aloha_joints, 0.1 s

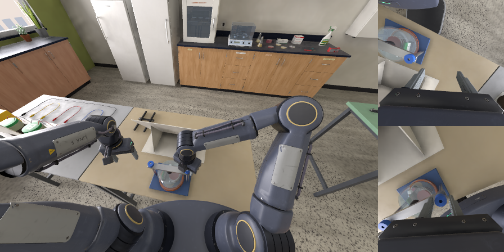R joints -2 45 56 119 -53 67 -57, 293 13 161, -1 0 -100, -52 -85 0, 38. L joints 46 -1 38 122 157 -58 -166, 324 296 211, 1 0 -100, -17 99 0, 80. Torso joints 591. Base. Head 1 48. Camera 51 2 743, 67 1 -74, 2 -100 0
[0.795, -0.010, 0.655, 2.124, 2.738, -1.006, -2.901, 0.73, -0.040, 0.791, 0.976, 2.070, -0.926, 1.164, -0.994, 0.34, 0.591, 0.000, 0.000, 0.000, 0.016, 0.838]

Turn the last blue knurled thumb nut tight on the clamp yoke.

[0.795, -0.008, 0.655, 2.126, 2.736, -1.004, -2.899, 0.73, 0.007, 0.854, 1.055, 2.071, -0.985, 1.227, -1.415, 0.34, 0.592, 0.000, 0.000, 0.000, 0.016, 0.838]
